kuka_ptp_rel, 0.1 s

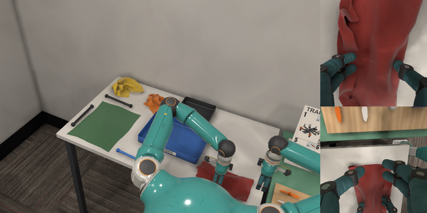R joints 124 84 -67 136 113 -93 -98, 361 -190 101, -1 0 -100, -100 1 1, 29, tips 0 -24 145, 12 23 147, -12 23 147. L joints 132 41 -83 125 -89 83 111, 371 -15 24, 16 -1 -99, 99 -2 16, 64, tips 0 43 146, 12 -38 146, -12 -38 147. Torso joints 322. Base. Camera -567 -84 1163, 71 29 -64, 42 -91 5

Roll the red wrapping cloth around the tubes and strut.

R: GRIP(29.7)
L: PTP_REL {A1 0.25, A2 0.24, A3 0.51, A4 -0.23, A5 0.88, A6 0.24, A7 -0.71}
L: GRIP(64.1)
L: SET_index({index_x 0.0, index_y -2.4, index_z 1.0})
L: SET_middle({middle_x 0.0, middle_y -1.7, middle_z -0.1})
